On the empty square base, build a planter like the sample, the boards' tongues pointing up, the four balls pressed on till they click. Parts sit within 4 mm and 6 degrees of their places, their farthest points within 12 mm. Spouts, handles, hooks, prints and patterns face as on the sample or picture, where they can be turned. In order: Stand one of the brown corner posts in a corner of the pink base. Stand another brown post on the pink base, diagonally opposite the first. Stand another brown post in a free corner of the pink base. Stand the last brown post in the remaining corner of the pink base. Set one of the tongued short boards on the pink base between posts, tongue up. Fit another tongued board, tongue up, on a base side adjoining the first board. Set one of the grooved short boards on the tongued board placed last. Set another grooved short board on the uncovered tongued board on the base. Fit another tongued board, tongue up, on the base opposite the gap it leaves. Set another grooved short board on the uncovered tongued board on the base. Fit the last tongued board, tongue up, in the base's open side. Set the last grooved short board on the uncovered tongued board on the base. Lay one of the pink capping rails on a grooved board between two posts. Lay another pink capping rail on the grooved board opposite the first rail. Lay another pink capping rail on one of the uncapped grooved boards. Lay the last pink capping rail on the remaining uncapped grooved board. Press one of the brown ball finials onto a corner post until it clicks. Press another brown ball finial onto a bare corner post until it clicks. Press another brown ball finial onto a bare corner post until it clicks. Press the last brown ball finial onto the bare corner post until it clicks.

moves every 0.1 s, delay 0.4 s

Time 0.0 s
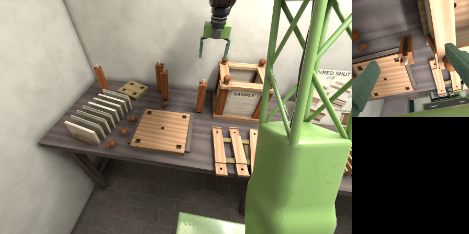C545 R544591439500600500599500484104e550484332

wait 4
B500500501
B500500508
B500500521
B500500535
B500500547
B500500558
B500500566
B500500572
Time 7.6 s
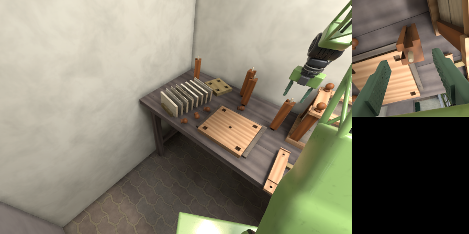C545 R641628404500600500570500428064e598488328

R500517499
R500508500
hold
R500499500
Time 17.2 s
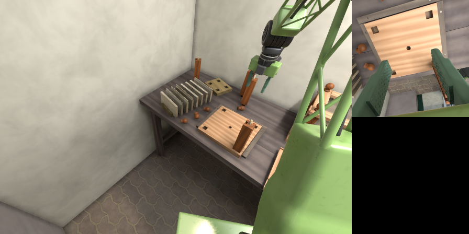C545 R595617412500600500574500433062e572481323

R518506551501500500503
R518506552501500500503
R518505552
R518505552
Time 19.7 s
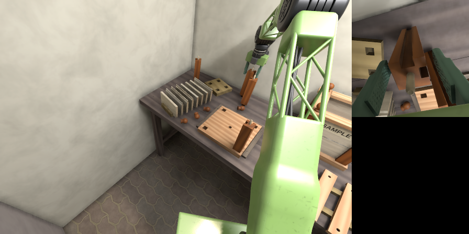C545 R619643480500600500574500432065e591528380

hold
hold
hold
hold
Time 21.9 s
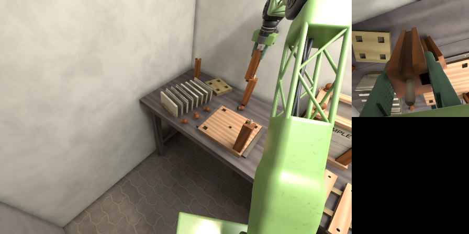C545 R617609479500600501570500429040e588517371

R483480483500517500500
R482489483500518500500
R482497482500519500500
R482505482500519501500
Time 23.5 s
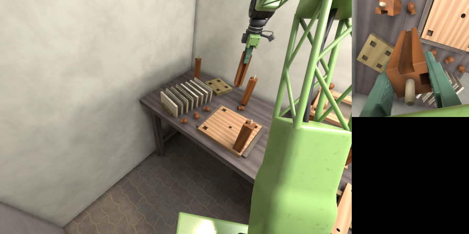C545 R589605451501600501477501403040e571494347

R483533482500518500500
R485535485500515500500
R488535489500512500500
R492527493500508500500
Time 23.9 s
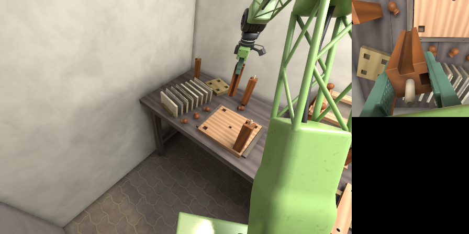C545 R582617443500600500451500413040e568493345

R497517497
R499507499
R500502500
hold
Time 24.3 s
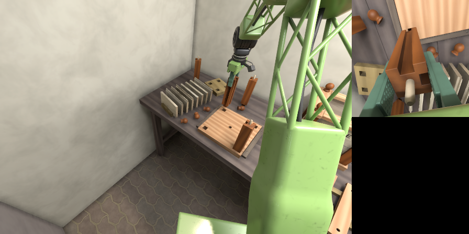C545 R576632437501600500434501425040e565494348

hold
R500503499
R500508499
R500511500
R500510500
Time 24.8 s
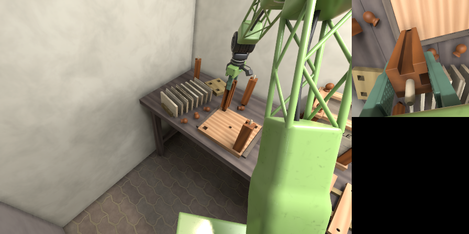C545 R575635437501600500433501426040e565495350

R500510500
R500514500
R500519500
R501521500
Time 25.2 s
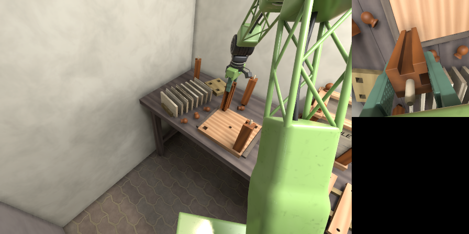C545 R575638436501600500433500426040e565497351

R501522500
R500521501
R500517500
hold
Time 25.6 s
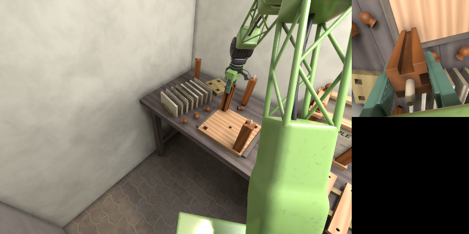C545 R575641437501600500433501426040e566498353

hold
hold
R500512500
R500508500
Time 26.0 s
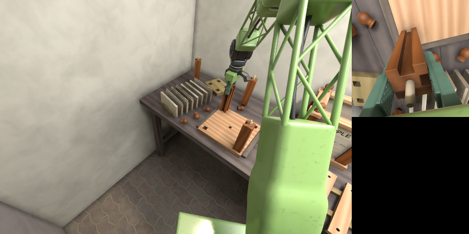C545 R575643437501600500433500426041e566499355

R500504500
R501502500500500500518
R501501500
R500500500
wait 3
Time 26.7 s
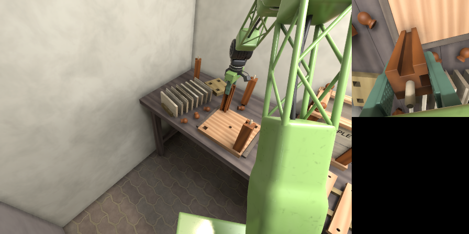C545 R575643437501600500433500426044e566499354

R500493500
R500485500
R500474500
R499466502
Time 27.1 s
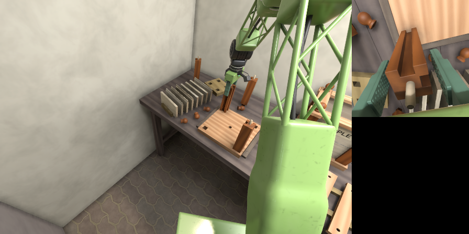C545 R575643437501600500433500426059e566499354

R495466510500498500500
R490474522500495500500
R484483536500492500500
R479488546500490500503
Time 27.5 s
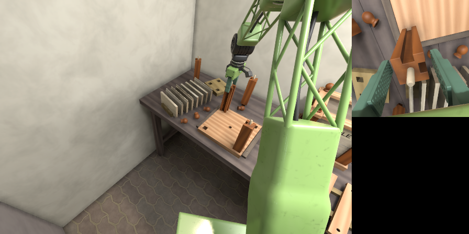C545 R575635437501600500433500426059e565496351

R477493551500489500503
R477496552500489500500
R477497551501489500500
R476497551501488500500
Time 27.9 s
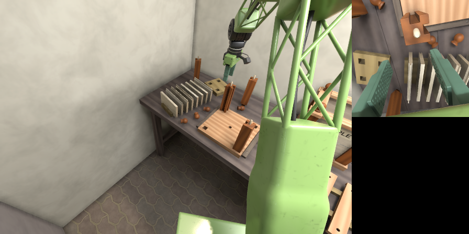C545 R570624448501600500440500420059e563496351

R476496551500488500500
R477497552500489500500
R477497552501489501500
R477496551501488501503
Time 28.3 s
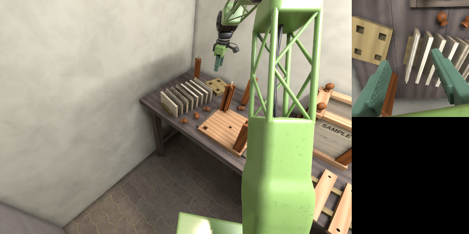C545 R560622470501600500454500411062e558506364

R477497551500488500500
R476500551500489500500
R479505547501490500500
R483509541501491500500
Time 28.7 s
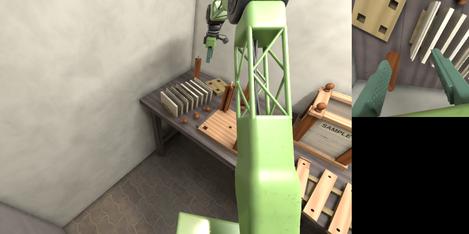C545 R550619492500600500470500405062e552521380

R488512527501494500500
R493513514
R498506504
hold
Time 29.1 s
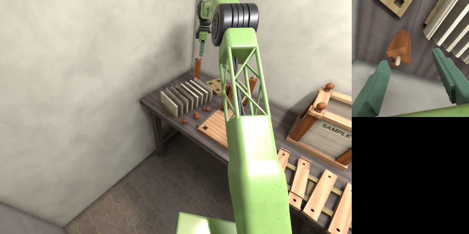C545 R540620513501600500486500401065e547543396

hold
hold
R501506500
R501513500500502500500
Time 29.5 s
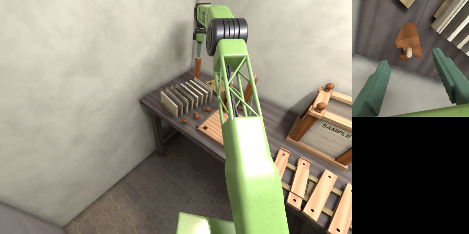C545 R537624518501600500490500401065e544555403

R501523501
R500530501500502500500
R500534500
R500532499
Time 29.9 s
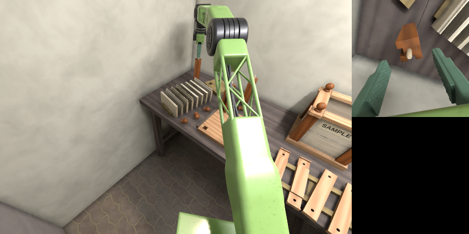C545 R537625518501600501489501401065e544555403

R500525500
R500517500
R500508500
hold
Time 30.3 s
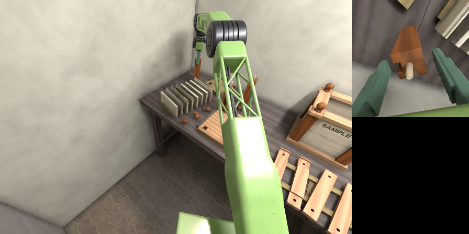C545 R538638519501600500487501401065e545557404

hold
R500499500500500500462
R500500500
hold
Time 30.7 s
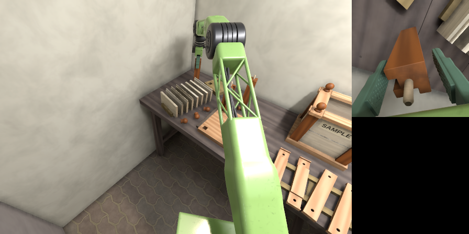C545 R538645519501600500487501401065e544559405

hold
hold
hold
hold
hold
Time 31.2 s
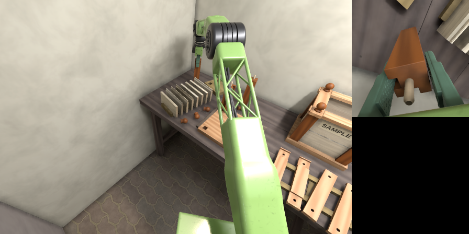C545 R538644519501600500487501401041e544559405

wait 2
R500494500
R500485500
R500471500
R501460499
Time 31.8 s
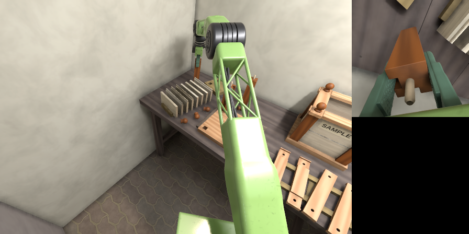C545 R538644519501600500487500401040e544559405

R503452496500499500500
R505449492500498500500
R508448487500497500500
R511450482500496500500
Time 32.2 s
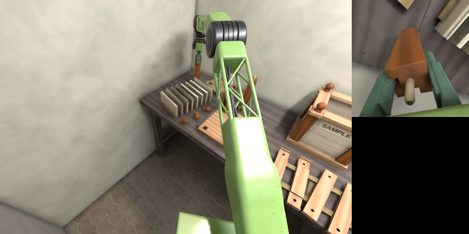C545 R538636519501600500487501401040e545557404

R515454476500494500500
R518458471500493500500
R522463466500492500500
R524469463500491500500
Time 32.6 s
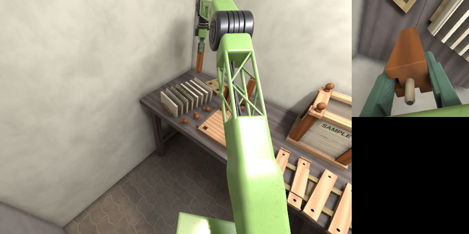C545 R540614514501600501490501400040e546549400

R526474460500490500500
R526478458499490499500
R528482456499490499500
R528487456500490500500
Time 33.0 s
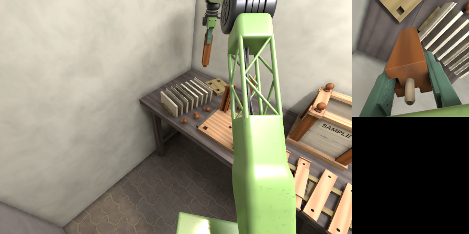C545 R549597501500600501502501400040e550530387

R529490455500490500500
R529492454499489500500
R529494454499489500500
R530496454499490500500
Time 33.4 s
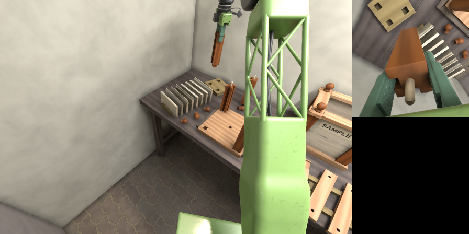C545 R561589483501600501517501401040e556512370

R529498455500490500500
R528501455500489500500
R529502454499489500500
R529504455499489499500
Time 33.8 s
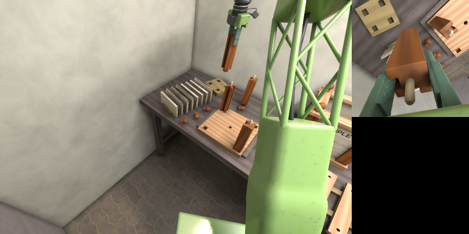C545 R574586463500600501532501405040e562497353

R529508455499489499500
R528510455500490500500
R528515457500490500500
R527519458499490500500
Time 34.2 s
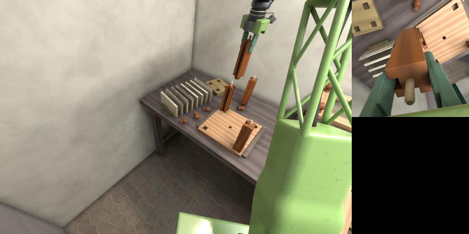C545 R586587444500600501547501412040e568487337

R525525460499491500500
R524530463500492500500
R521536467500492499500
R518541472499493499500
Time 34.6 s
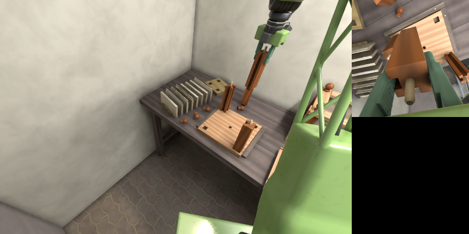C545 R599593425500600501561501421040e572481324

R514545478499495500500
R511548483500496500500
R507547489
R504541494500499500500
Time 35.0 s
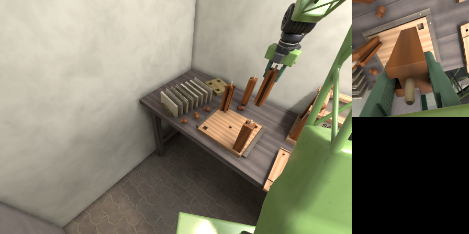C545 R608607409501600501570500429040e576479318

R502530497
R501519499
R500508499
R500502500
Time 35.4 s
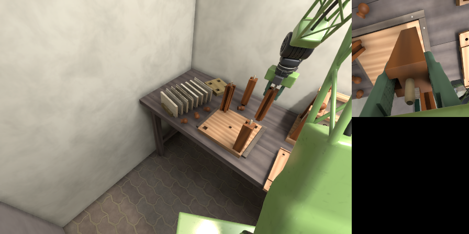C545 R613627403500600501574500432040e582483324

hold
hold
R499503499
R498507498
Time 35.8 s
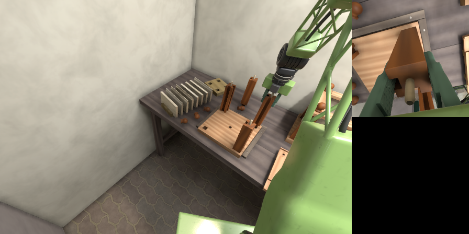C545 R613635402500600501574500433040e585486329

R499510499
R500510500
R500511500
R500513500
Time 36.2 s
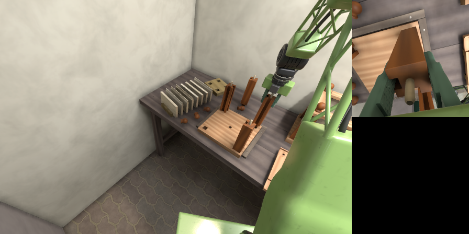C545 R613636402500600501574500433040e585486329

R500518500
R500521501
R500523501
R500523501
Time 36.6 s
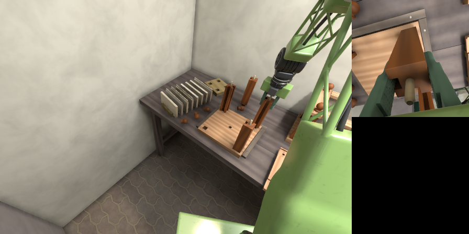C545 R613639402500600501574501433040e585487332

R500518501
R500500501
hold
hold
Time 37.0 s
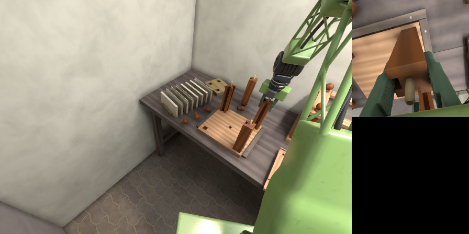C545 R613643402500600501574500433041e586489334

hold
hold
hold
R501501500500500500518
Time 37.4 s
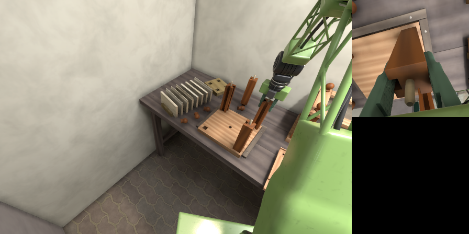C545 R613642402500600500574500433040e586489334

hold
hold
hold
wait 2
R500493500
